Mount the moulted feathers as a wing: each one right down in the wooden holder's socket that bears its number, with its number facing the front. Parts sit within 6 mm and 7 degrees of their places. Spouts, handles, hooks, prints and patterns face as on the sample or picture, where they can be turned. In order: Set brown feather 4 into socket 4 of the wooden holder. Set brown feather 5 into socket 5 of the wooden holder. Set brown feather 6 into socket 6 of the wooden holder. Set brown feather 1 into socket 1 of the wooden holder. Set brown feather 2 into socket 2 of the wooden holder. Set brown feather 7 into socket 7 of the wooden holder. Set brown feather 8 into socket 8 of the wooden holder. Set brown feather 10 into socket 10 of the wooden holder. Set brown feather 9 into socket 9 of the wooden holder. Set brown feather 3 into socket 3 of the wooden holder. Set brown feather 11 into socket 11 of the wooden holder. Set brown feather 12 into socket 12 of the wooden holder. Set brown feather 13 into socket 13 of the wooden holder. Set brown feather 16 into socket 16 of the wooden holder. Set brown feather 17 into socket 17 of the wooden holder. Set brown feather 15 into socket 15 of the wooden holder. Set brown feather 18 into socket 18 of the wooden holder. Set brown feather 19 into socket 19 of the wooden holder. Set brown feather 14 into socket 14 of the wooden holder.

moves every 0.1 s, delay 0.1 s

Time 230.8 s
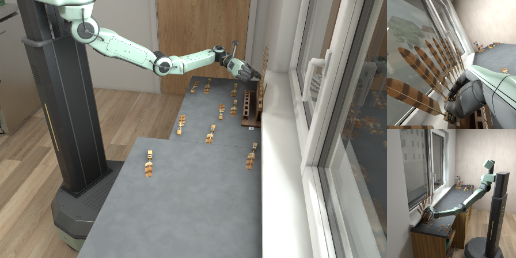C535 R583688627589537475481480404003t520540648i522569650m508554576r487552567e462672627

R501509498500500501500t500514496
R501510498499500503500
R501510498499501503500
R501507498499501502500
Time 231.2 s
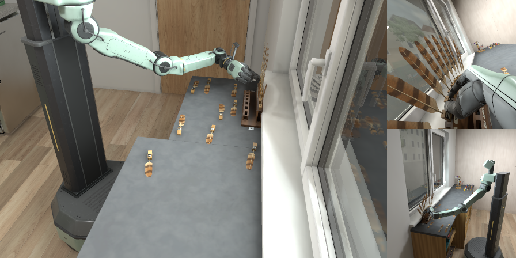C535 R583691626588539474481479404003t520540648i522569650m508554576r487552567e463671627

R501505499
Rt499513496i502487495
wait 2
Ri502487496
R502505500
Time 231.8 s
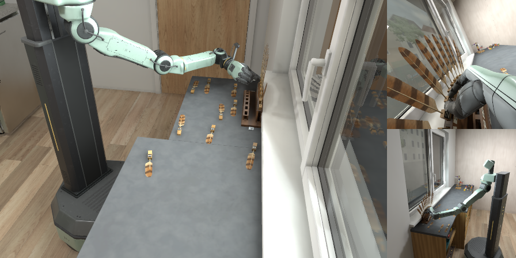C535 R583691626588539473481478404003t520540648i522569650m508554576r487552567e463670627

hold
hold
hold
R501504499t499506499i501493498
R500504499t500499500i500499500
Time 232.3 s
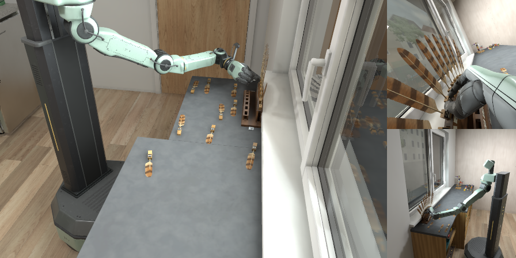C535 R583691626588539473481478404003t520540648i521569650m508554576r487552567e464670627

R498504500i500501500
R495503500
R491501501t499499500i500501500
R487498500t499498500i500501500
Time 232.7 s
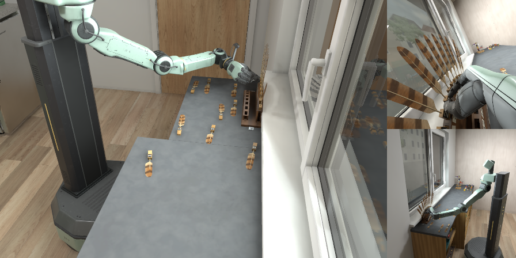C535 R582692626588539473481478404004t520539648i522570650m508554576r487552567e461673627

R483497495500498501500t500494500i499507500m500500502r500499503
R480500489499497502500t500493500i499509500m500496505r500498506
R480501486499497503500t500495500m500499508r500499506
R481501484499495504500i499504500m500500505r500499507
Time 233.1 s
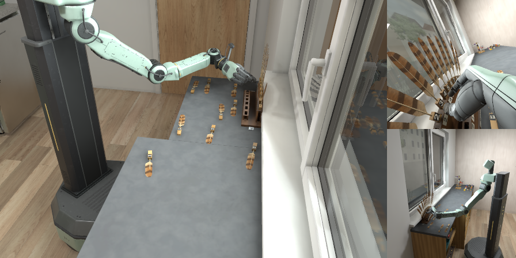C535 R574692624588542476485477404013t520533648i521578650m509551579r487550571e452686621

R482503482498493505500m500500503r500499506
R482503479497491507500m499500503r500499505
R483503478497490507500r500499503
R482503476497490508500m500500503
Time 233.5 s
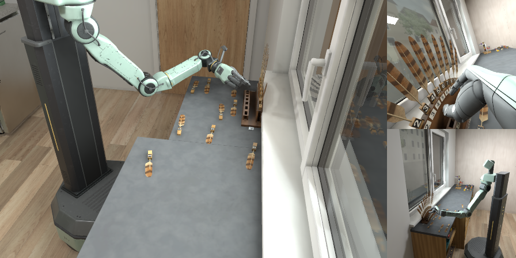C535 R565693614585551487501473404016t520531648i520581650m508552585r487549579e440698611

R481504474497487510500m500500503
R480505471496485512500
R479505469495483513500m500501502
R480505468495482514500m500501502
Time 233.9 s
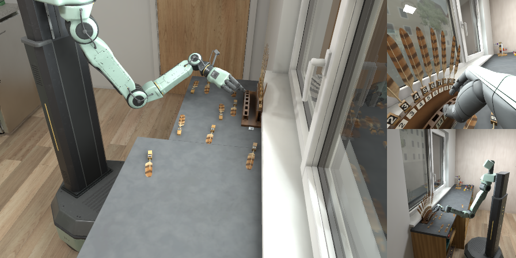C535 R556696603576565502528470409016t520531648i520581650m508552588r487548579e428707599

R480505467495482515500
R480506468495481515500
R481506468495481515500
R481506468495481515500
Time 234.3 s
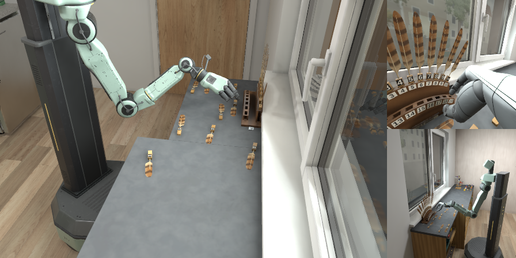C535 R547699591560579514555473421016t520531648i520581650m508552589r487548579e422710589

R480507467495480516500
R478509465495479517500
R477510462495479518500
R475512459494478518500
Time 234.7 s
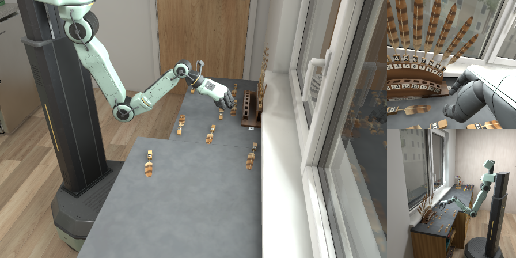C535 R537703576533592522581484444016t520531648i520581650m508552589r487548579e425709580

R475515460495479516500
R478518465496485512500
R483519475497491508500
R490516487499495505500
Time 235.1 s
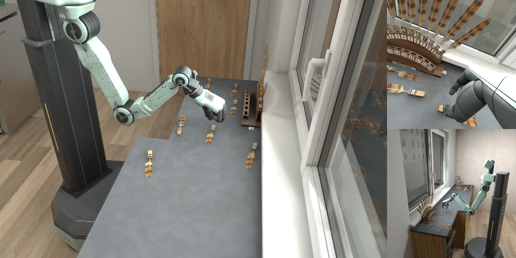C535 R525711559506598521595501469016t520531648i520581650m508552589r487548579e426708573

R496513495
hold
R500502500
hold
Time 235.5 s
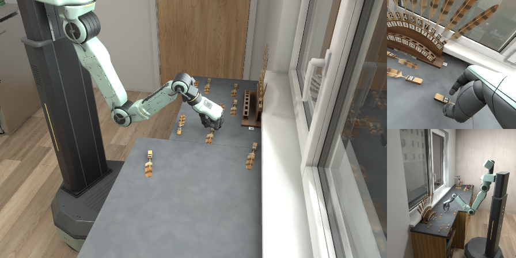C535 R524714557504598521596503471016t520531648i520581650m508552589r487548579e425709572

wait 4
R501500500
hold
hold
hold
